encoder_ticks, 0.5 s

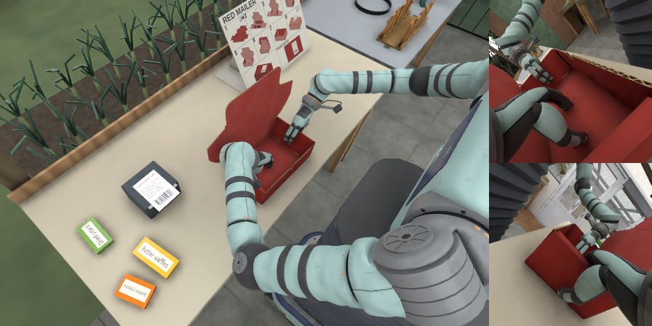R joints 30 41 -41 85 116 -66 -55, 422 -131 33, 1 26 -97, 4 97 26, 28, tips 13 24 104, 17 65 105, 4 64 105. L joints 39 25 -46 79 93 -75 -35, 427 37 15, 1 0 -100, 6 100 0, 52, tips 13 -11 104, 18 -75 105, 4 -76 105. Torso joints 305. Base. Camera 166 457 829, 33 -42 -84, -76 -65 3
2387,2516,1579,3014,3365,1302,1423,28,13,24,104,17,65,105,4,64,105,2487,2330,1521,2951,3103,1195,1649,52,13,-11,104,18,-75,105,4,-76,105,305,0,0,2048

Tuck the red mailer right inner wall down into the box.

2370,2500,1602,2982,3408,1290,1365,23,13,28,104,17,64,105,4,63,106,2480,2325,1522,2931,3103,1201,1627,59,13,-4,105,18,-75,105,4,-75,105,305,0,0,2048
